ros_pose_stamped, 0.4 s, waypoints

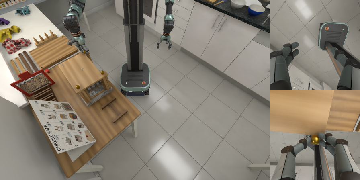R 386 -363 1040, -1 0 -100, -66 -75 1, 19, tips 0 -19 145, 12 17 146, -12 17 146. L 115 289 829, 0 0 -100, 1 -100 0, 90, tips 0 54 145, 12 -53 147, -12 -53 147. Base. Camera 1136 29 1734, -51 -2 -86, 0 100 -2
right_pose: {position: {x: 0.3857, y: -0.3630, z: 1.0402}, orientation: {x: 0.936, y: -0.352, z: -0.004, w: 0.003}}
right_gripper: {position: 0.0187}
right_thumb: {thumb_x: 0.0000, thumb_y: -0.0188, thumb_z: 0.1454}
right_index: {index_x: 0.0115, index_y: 0.0166, index_z: 0.1463}
right_middle: {middle_x: -0.0115, middle_y: 0.0173, middle_z: 0.1459}
left_pose: {position: {x: 0.1147, y: 0.2890, z: 0.8291}, orientation: {x: 1.000, y: 0.003, z: 0.000, w: 0.001}}
left_gripper: {position: 0.0897}
left_thumb: {thumb_x: 0.0000, thumb_y: 0.0541, thumb_z: 0.1453}
left_index: {index_x: 0.0115, index_y: -0.0526, index_z: 0.1467}
left_middle: {middle_x: -0.0115, middle_y: -0.0529, middle_z: 0.1468}
base: {forward: 0.0000, left: 0.0000, turn_left: 0.000}

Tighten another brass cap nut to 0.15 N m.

right_pose: {position: {x: 0.3842, y: -0.3624, z: 1.0408}, orientation: {x: 0.996, y: 0.087, z: -0.001, w: 0.000}}
right_gripper: {position: 0.0296}
right_thumb: {thumb_x: 0.0000, thumb_y: -0.0248, thumb_z: 0.1454}
right_index: {index_x: 0.0115, index_y: 0.0226, index_z: 0.1463}
right_middle: {middle_x: -0.0115, middle_y: 0.0223, middle_z: 0.1459}
left_pose: {position: {x: 0.1145, y: 0.2890, z: 0.8292}, orientation: {x: 1.000, y: 0.003, z: -0.001, w: 0.001}}
left_gripper: {position: 0.0901}
left_thumb: {thumb_x: 0.0000, thumb_y: 0.0541, thumb_z: 0.1461}
left_index: {index_x: 0.0115, index_y: -0.0522, index_z: 0.1465}
left_middle: {middle_x: -0.0115, middle_y: -0.0532, middle_z: 0.1468}
